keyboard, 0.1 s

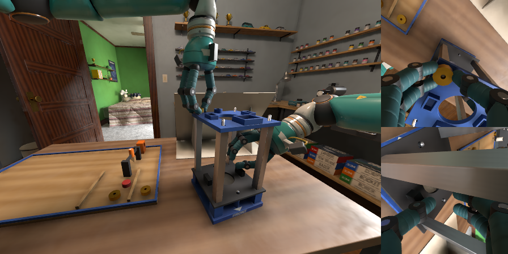R 127 187 307, -81 58 4, -58 -81 3, 22, tips 0 -20 145, 12 19 146, -12 19 146. L 23 48 323, 0 100 0, 72 0 70, 16, tips 0 17 145, 12 -16 146, -12 -16 146. Base. Head 19 17. Camera 285, 0 30 96, 100 0 0

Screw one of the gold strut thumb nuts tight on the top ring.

R> z9 L> s1 e12 x16 thumb 0 1 1
